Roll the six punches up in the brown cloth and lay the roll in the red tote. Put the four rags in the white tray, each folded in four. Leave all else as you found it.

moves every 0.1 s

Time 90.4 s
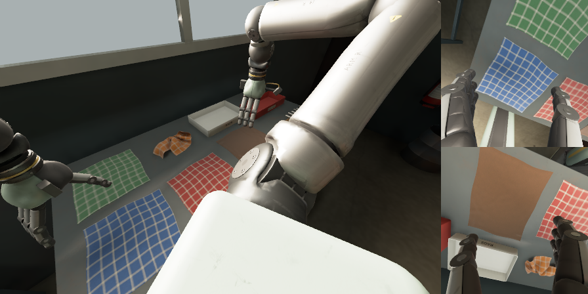C544 R534578386499600499456499410126t500425645i523574647m500574647r477574647e575494324 L412586290500600499543500590126t500576645i523426647m500426647r477426647e411498216 E435543

R501499499 L501499499
R501497499 L501498498
R500493498e499495502 L500494498e501495501
R500488498e500489502 L500488498e500489502
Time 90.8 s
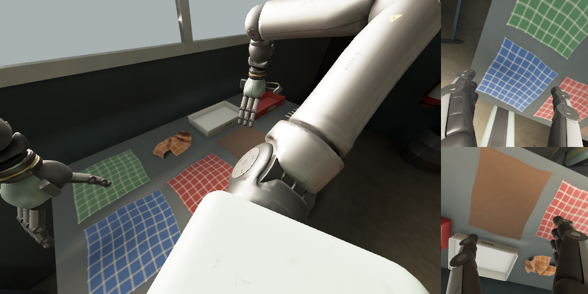C544 R534577386500600499456499410126t500425645i523574647m500574647r477574647e575494324 L412585290501600499543500590126t500576645i523426647m500426647r477426647e412498216 E435543

R500482498e500483502 L500482499e500483502
R501479499e499480502 L501479499e501480502
R501474499e498477501 L501474499e502477501
R501471499e497476500 L501472498e503476501
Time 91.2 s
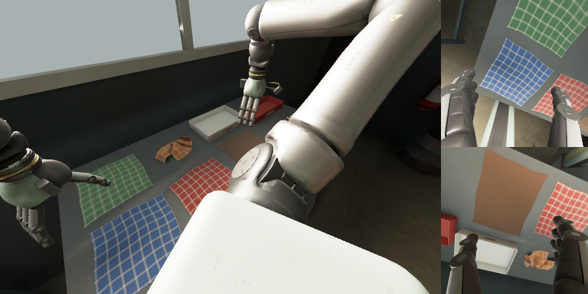C544 R534577386499600499456499410126t500425645i523574647m500574647r477574647e575493324 L412585290500600499543500590126t500576645i523426647m500426647r477426647e412497216 E435543

R500474498e498478500 L500475498e502478501
R500477498e499479501 L500478498e501480502
R500481498e499481502 L501480499e500481502
R501480499e499481502 L501480499e500481502
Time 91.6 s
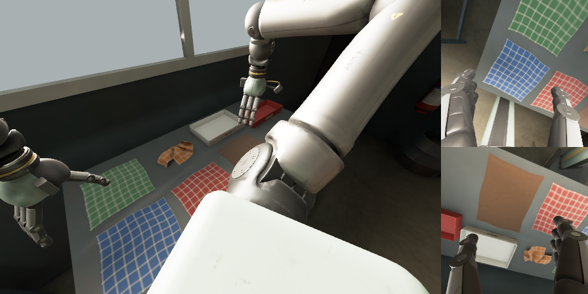C544 R534576386500600499456499410126t500425645i523574647m500574647r477574647e574494323 L412584290501600499543500590126t500576645i523426647m500426647r477426647e412498216 E435543

R501478499e499479502 L501478499e501480502
R501478498e499480502 L500479498e500480502
R500479498e499480502 L500479498e501480502
R500480498e499481502 L501481498e500481502
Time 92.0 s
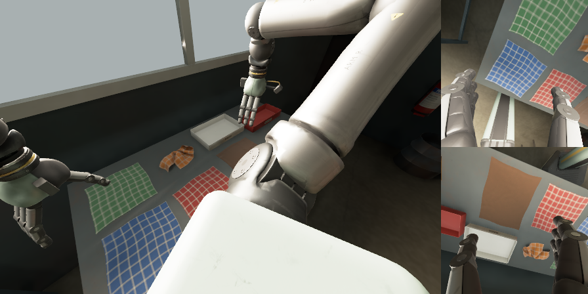C544 R534576386499600499456499410126t500425645i523574647m500574647r477574647e574494323 L412584290500600499543500590126t500576645i523426647m500426647r477426647e412498216 E435543

R500479498e499480502 L501480499e501480502
R501478499e499479502 L501478499e501479502
R501477499e499479502 L501477498e501479502
R501477498e499479502 L501477498e501479502
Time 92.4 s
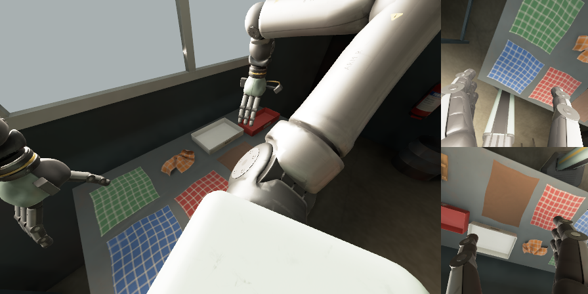C544 R534576386499600499456499410126t500425645i523574647m500574647r477574647e575494323 L412584290500600499543500590126t500576645i523426647m500426647r477426647e412498216 E435543

R500479498e499480502 L500480498e500481502
R500479498e499479502 L500479499e500480502
R500480498e499480502 L500480499e500480502
R501482499e500481503 L501482498e500481502
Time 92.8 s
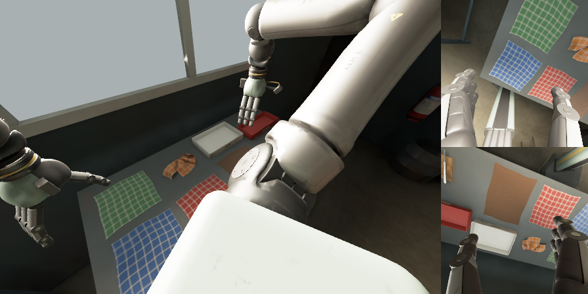C544 R534576386500600499456499410126t500425645i523574647m500574647r477574647e575493323 L412584290501600499543500590126t500576645i523426647m500426647r477426647e412497216 E435543

R501487499e500486503 L501488498e499486502
R501493498e500493502 L501493498e499493502
hold
hold
hold
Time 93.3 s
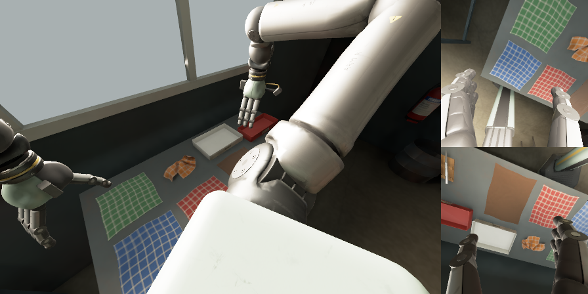C544 R534578386499600499456499410126t500425645i523574647m500574647r477574647e575494324 L412586290501600499543500590126t500576645i523426647m500426647r477426647e411498216 E435543

hold
B498497495
B492489483
R502499500 B485479466
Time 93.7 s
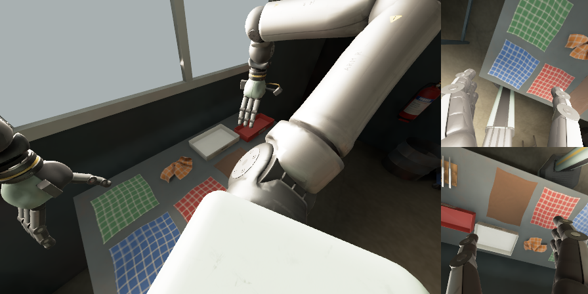C544 R535577386500600499457499410126t500425645i523574647m500574647r477574647e575494325 L413586291501600500543500590126t500576645i523426647m500426647r477426647e413498215 E435543

B478470452
B472463440
B467459433
B467458431
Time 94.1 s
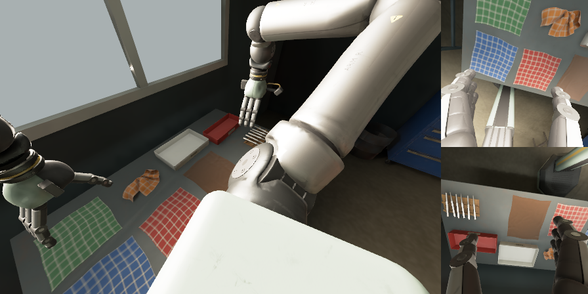C544 R535578386499600499456498410126t500425645i523574647m500574647r477574647e570494322 L413585290500600499544501590126t500576645i523426647m500426647r477426647e409498211 E435543

B469461435
B472465441
L496500495 B478473454
B486481468
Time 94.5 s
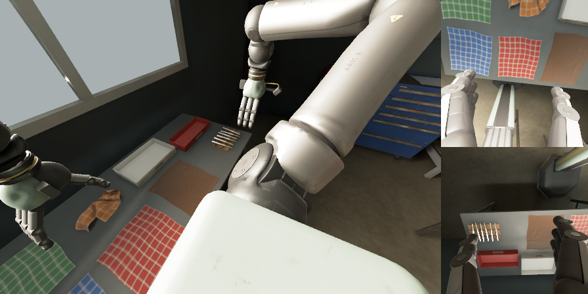C544 R533578385499600499456498410126t500425645i523574647m500574647r477574647e571494323 L411585289500600499543501590126t500576645i523426647m500426647r477426647e408498212 E435543

B493490484
B499496496
B501493500
B501486501
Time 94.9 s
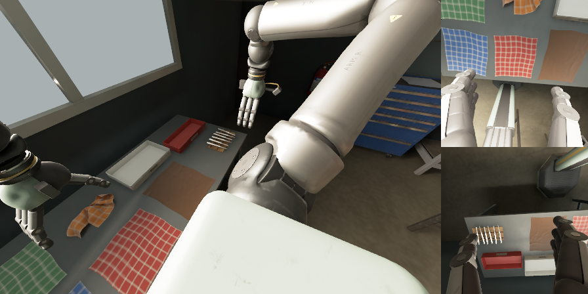C544 R534577386500600499457499410126t500425645i523574647m500574647r477574647e576494324 L411586290501600500543500590126t500576645i523426647m500426647r477426647e412498216 E435543

B500480501
B500474500
B500467499
B500462500
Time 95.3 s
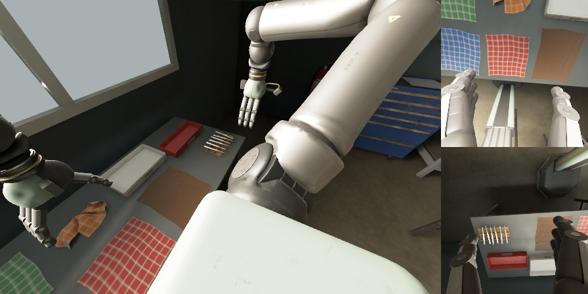C544 R535578386499600499456499410126t500425645i523574647m500574647r477574647e574494322 L412585291500600499544500590126t500576645i523426647m500426647r477426647e410498215 E435543

B500458500
B500454500
B500450500
B500447500
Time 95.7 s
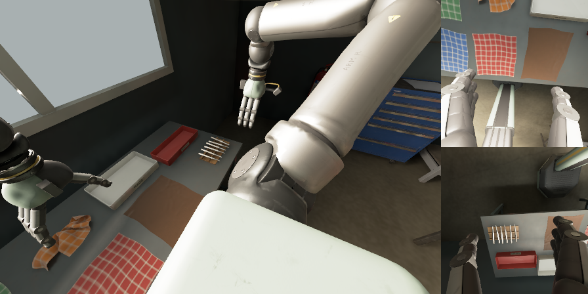C544 R535578386500600499456499410126t500425645i523574647m500574647r477574647e574494322 L412586291501600499543500590126t500576645i523426647m500426647r477426647e411498214 E435543

B500443499
B500442499
B500440500
B500442500
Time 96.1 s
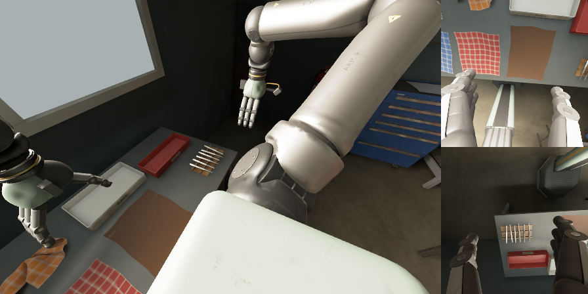C544 R534578386499600499456499410126t500425645i523574647m500574647r477574647e573494321 L412586290500600499543501590126t500576645i523426647m500426647r477426647e410498213 E435543

B500441500
B500440500
B500444500
B500446499
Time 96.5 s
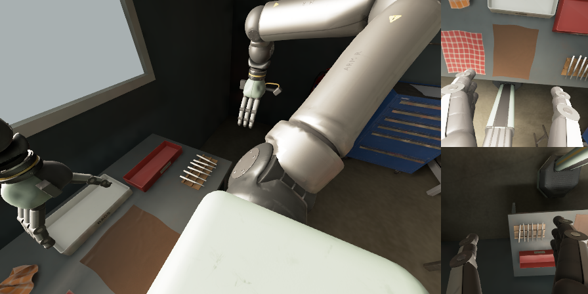C544 R534578386499600499456499410126t500425645i523574647m500574647r477574647e573494321 L412586290500600499543500590126t500576645i523426647m500426647r477426647e410498213 E435543

B500447499
B500452500
B500456500
B500460500
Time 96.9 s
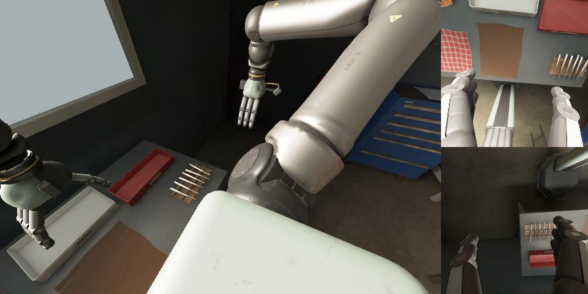C544 R534578385499600499456498410126t500425645i523574647m500574647r477574647e575494323 L412586290500600499543501590126t500576645i523426647m500426647r477426647e411498215 E435543

B500464500
R501499498 B500471500
B500476499
B500482500
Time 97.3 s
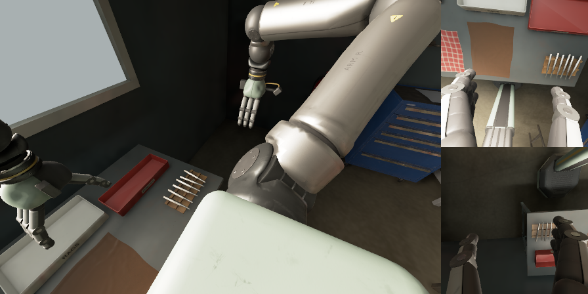C544 R534578385499600499456499410126t500425645i523574647m500574647r477574647e574494322 L412586290500600499543501590126t500576645i523426647m500426647r477426647e410498214 E435543

B500489500
B500495500
hold
hold
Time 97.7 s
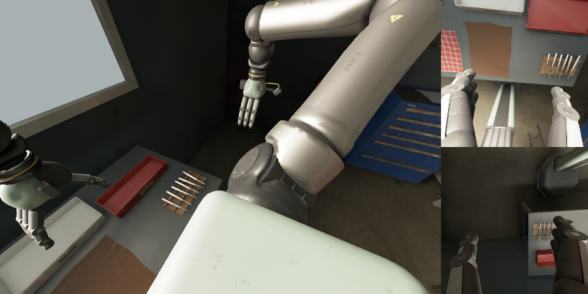C544 R534577385500600499456499410126t500425645i523574647m500574647r477574647e575494323 L412586290501600499543500590126t500576645i523426647m500426647r477426647e411498215 E435543

hold
hold
hold
hold
